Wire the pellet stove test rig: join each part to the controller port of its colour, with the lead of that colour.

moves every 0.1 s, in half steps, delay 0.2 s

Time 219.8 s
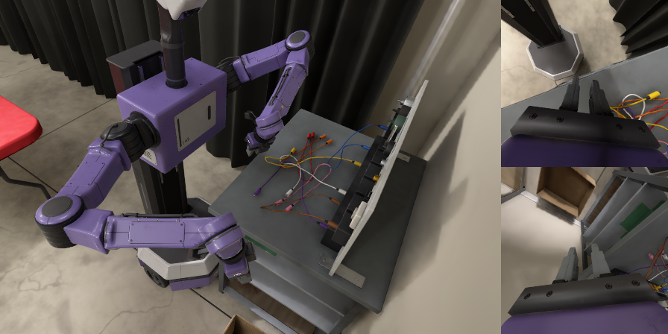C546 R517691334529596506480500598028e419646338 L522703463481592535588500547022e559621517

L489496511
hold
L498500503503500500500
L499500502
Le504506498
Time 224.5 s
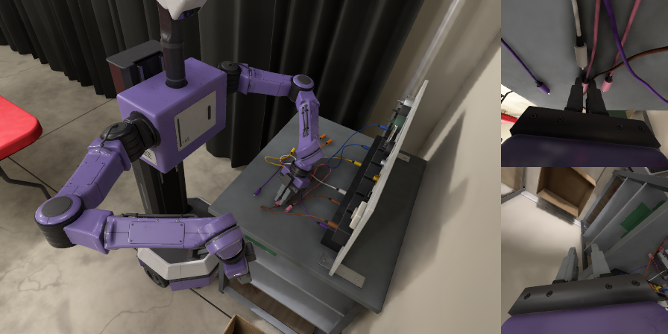C546 R517691333529596506480500598028e418646338 L549718415467591474561500421012e567661513

L501442506502496501500
L506398512501488498500
L514366524502474497500e500434533
L530356549505450494500e493426563
L549364574508422493500e484428594
L573398598512394491500e474432614
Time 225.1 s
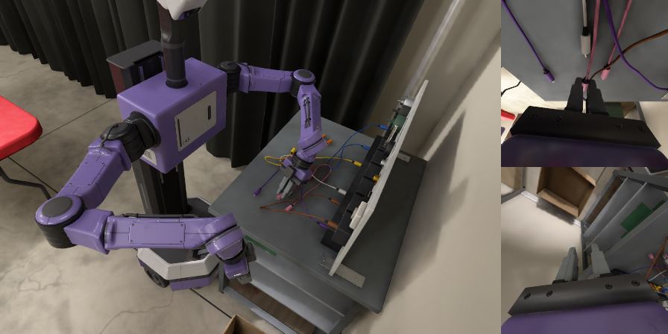C546 R518691333529596506480500598028e418646338 L550707416469591473565500424012e568655515

L593434614515372494500e466450621
L613472615512360497500e463472611
L629502604509354502500e467492591
L641530586499352502500
L646552569491352498500
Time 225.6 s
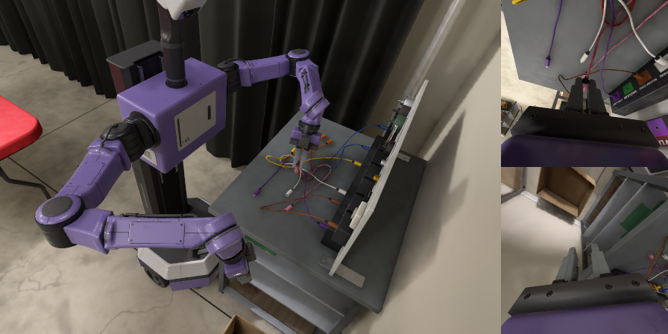C546 R517691334529596506480500598028e419646338 L563688433493594467598500479012e563644535

L648574548488360493500
L642590530486374489500
L622592510490406487500e516518470
L598584496491436488500e518520464
L568562488496464492500e517520465
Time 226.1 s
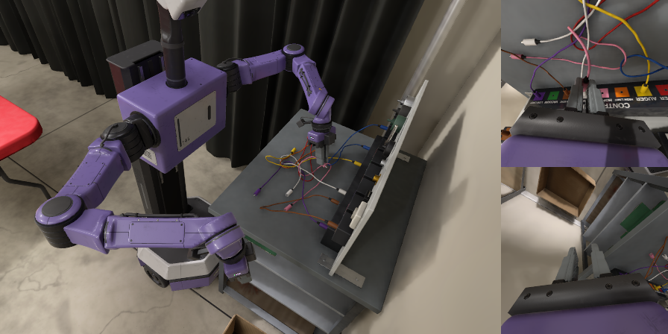C546 R517691334529596506480500598028e418646338 L590697446524593472575501566012e560645543

L543544488
L523526490
L512516494
hold
hold
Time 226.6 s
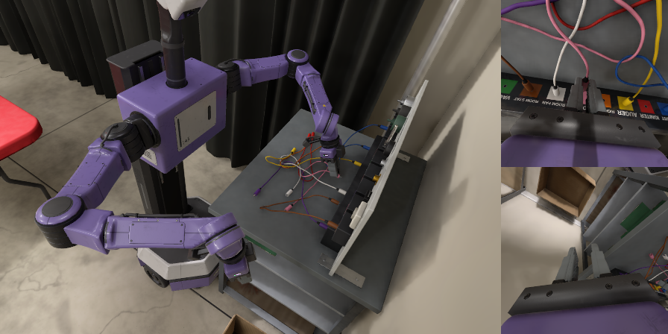C546 R518691333529596506480500598028e418646338 L604709444536591478553500585012e563648537

hold
hold
hold
hold
L519500489498500499500
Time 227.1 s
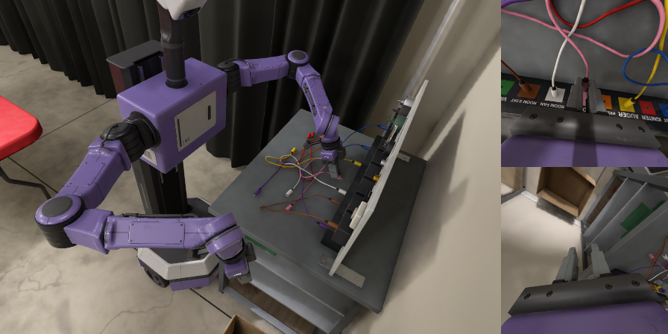C546 R517691334529596506480500598028e418646338 L604710444536591478553500585012e563648536

L536500477498498499500
L545500472
L545500472
L539500477498500499500
L535500479
